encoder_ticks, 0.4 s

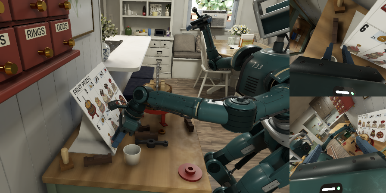R joints 39 64 26 104 -41 86 4, 325 -323 446, 30 95 -7, 86 -30 -41, 110. L joints 89 40 -91 68 -111 67 46, 674 311 82, 48 11 -87, 22 -98 0, 29. Torso joints 269. Base. Camera 520 965 550, 7 -92 -40, -100 -8 2
2487,2775,2349,3234,1579,3022,2095,110,3065,2504,1012,2827,790,2805,2567,29,269,0,0,2048

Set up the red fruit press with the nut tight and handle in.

2486,2774,2351,3235,1579,3023,2095,110,3050,2468,1004,2752,771,2797,2618,29,269,0,0,2048
